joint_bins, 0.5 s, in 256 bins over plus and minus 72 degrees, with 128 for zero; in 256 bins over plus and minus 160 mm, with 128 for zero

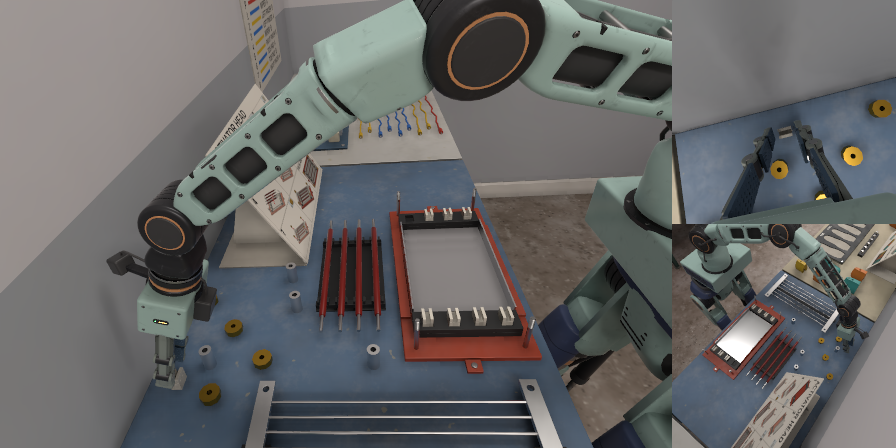R joints -17 66 -19 63 23 35 -5, 757 81 53, 33 0 -94, 0 -100 0, 35. Torso joints 402. Base. Camera 451 459 564, 8 -82 -57, -100 -4 -8

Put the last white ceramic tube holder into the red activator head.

129 131 129 127 128 126 127 65 128 128 128 128
